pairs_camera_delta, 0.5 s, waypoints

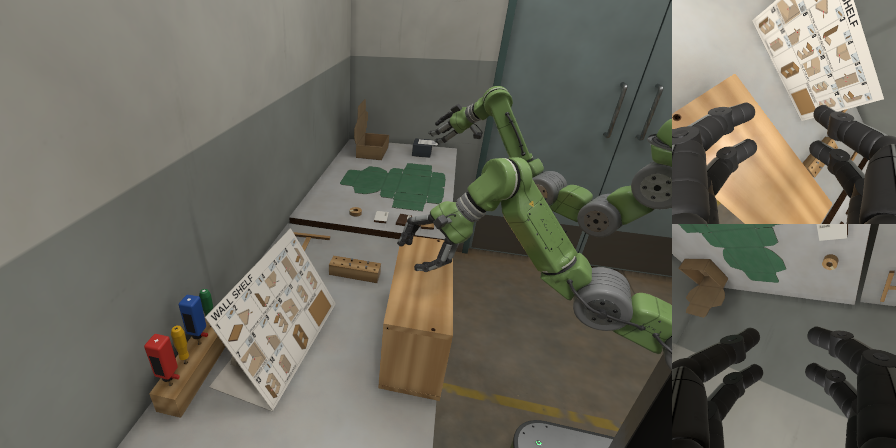R 371 -335 1463, -51 18 84, -53 71 -47, 40, tips 19 -28 146, 18 28 147, -18 28 147, -18 -28 147. L 179 65 915, -60 61 52, -50 -79 35, 49, tips 18 33 146, 18 -33 146, -18 -33 146, -18 32 146. Base. Camera 916, -1 -86 -51

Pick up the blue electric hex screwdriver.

R: position x=+0 y=+0 z=-1 grip=-1 thumb thumb_x=+0 thumb_y=-1 thumb_z=+0 index index_x=+0 index_y=+0 index_z=+0 middle middle_x=+0 middle_y=+1 middle_z=+0 ring ring_x=+0 ring_y=+0 ring_z=+0 | L: position x=+0 y=+0 z=+0 grip=+1 thumb thumb_x=+0 thumb_y=+0 thumb_z=+0 index index_x=+0 index_y=+0 index_z=+0 middle middle_x=+0 middle_y=+0 middle_z=+0 ring ring_x=+0 ring_y=+0 ring_z=+0 | base forward=+81 left=+13 turn_left=-0.1
